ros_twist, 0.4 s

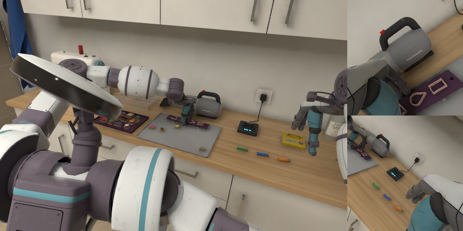R 384 -633 234, 0 0 -100, 100 0 0, 119, tips 21 -14 152, 30 130 154, 6 130 155. L 784 -215 28, 4 -1 -100, -97 26 -4, 46, tips 21 -23 154, 34 -90 155, 9 -90 155. Base. Camera -274 -297 623, 87 13 -48, 16 -99 3

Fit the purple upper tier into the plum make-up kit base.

right_twist: {linear: {x: 0.000, y: 0.000, z: 0.000}, angular: {x: 0.00, y: 0.00, z: 0.00}}
right_gripper: {position: 0.119}
right_thumb: {thumb_x: 0.000, thumb_y: 0.000, thumb_z: 0.000}
right_index: {index_x: 0.000, index_y: 0.000, index_z: 0.000}
right_middle: {middle_x: 0.000, middle_y: 0.000, middle_z: 0.000}
left_twist: {linear: {x: 0.000, y: 0.000, z: 0.034}, angular: {x: 0.00, y: 0.00, z: 0.00}}
left_gripper: {position: 0.028}
left_thumb: {thumb_x: 0.002, thumb_y: -0.049, thumb_z: -0.010}
left_index: {index_x: -0.003, index_y: 0.025, index_z: -0.005}
left_middle: {middle_x: -0.002, middle_y: 0.020, middle_z: -0.005}
cmd_vel: {linear: {x: 0.000, y: 0.000}, angular: {z: 0.000}}
